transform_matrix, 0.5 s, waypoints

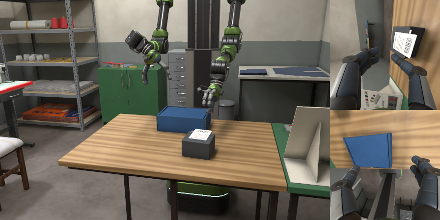R 574 -163 1061, 1 21 -98, -5 -98 -21, 115, tips 0 -67 146, 12 66 146, -12 66 147. L 754 114 977, 91 -19 -37, -37 7 -93, 26, tips 0 22 146, 12 -21 147, -12 -21 147. Base. Camera 1974 222 1344, -93 -23 -30, -23 97 -2
right matrix: 0.999 -0.049 0.010 0.574 -0.050 -0.977 0.209 -0.163 0.000 -0.209 -0.978 1.061; gripper: 0.115; thumb: 0.000 -0.067 0.146; index: 0.012 0.066 0.146; middle: -0.012 0.066 0.147
left matrix: -0.199 -0.366 0.909 0.754 -0.980 0.073 -0.185 0.114 0.002 -0.928 -0.373 0.977; gripper: 0.026; thumb: 0.000 0.022 0.146; index: 0.012 -0.021 0.147; middle: -0.012 -0.021 0.147
base: 0.000 0.000 0.000

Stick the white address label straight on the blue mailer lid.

right matrix: 0.999 -0.048 0.011 0.574 -0.049 -0.977 0.209 -0.163 0.001 -0.209 -0.978 1.009; gripper: 0.116
left matrix: -0.199 -0.367 0.909 0.754 -0.980 0.072 -0.185 0.114 0.003 -0.928 -0.374 0.925; middle: -0.012 -0.020 0.147
